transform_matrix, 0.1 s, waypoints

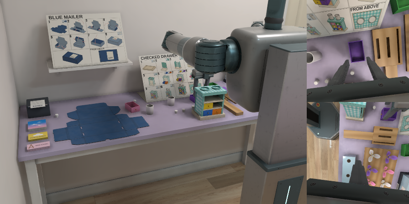R 569 -325 220, 0 0 -100, 100 -2 0, 0. L 691 -65 63, 10 0 -99, 6 -100 0, 63. Base. Camera -884 783 762, 87 -30 -39, -32 -95 1
right matrix: 0.017 1.000 0.001 0.569 1.000 -0.017 0.002 -0.325 0.002 0.001 -1.000 0.220; gripper: 0.000
left matrix: 0.993 0.063 0.105 0.691 0.063 -0.998 0.003 -0.065 0.105 0.003 -0.995 0.063; gripper: 0.063
base: 0.000 0.000 0.000

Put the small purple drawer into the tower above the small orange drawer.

right matrix: 0.010 1.000 0.001 0.569 1.000 -0.010 0.004 -0.325 0.004 0.001 -1.000 0.221
left matrix: 0.992 0.063 0.106 0.691 0.063 -0.998 0.003 -0.065 0.106 0.004 -0.994 0.048
base: 0.000 0.001 0.000
